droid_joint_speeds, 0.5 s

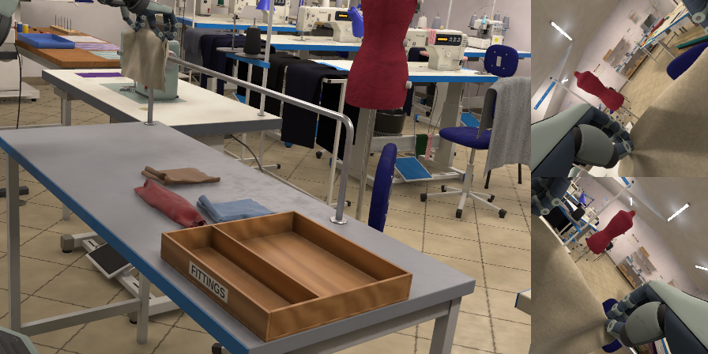R joints 156 -4 27 108 25 9 11, 587 -67 1138, 37 0 -93, 93 3 37, 0, tips 13 32 103, 18 43 105, 4 44 104, -11 43 102. L joints 142 23 48 107 47 17 -12, 595 120 1138, 36 -1 -93, -93 3 -36, 0, tips 13 -35 103, 17 -46 105, 3 -46 104, -10 -42 101. Torso joints 748. Base. Camera -321 -1731 1354, 59 75 -30, 80 -59 9

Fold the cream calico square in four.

[-0.17, -0.06, -0.03, 0.10, 0.01, 0.27, 0.10, 1.00, 0.000, 0.000, 0.000, 0.000, 0.000, 0.000, 0.000, 0.000, 0.000, 0.000, 0.000, 0.000, -0.15, -0.01, -0.07, 0.12, -0.06, 0.27, 0.07, 1.00, 0.000, 0.000, 0.000, 0.000, 0.000, 0.000, 0.000, 0.000, 0.000, 0.000, 0.000, 0.000, -0.001, 0.000, 0.000, 0.000]
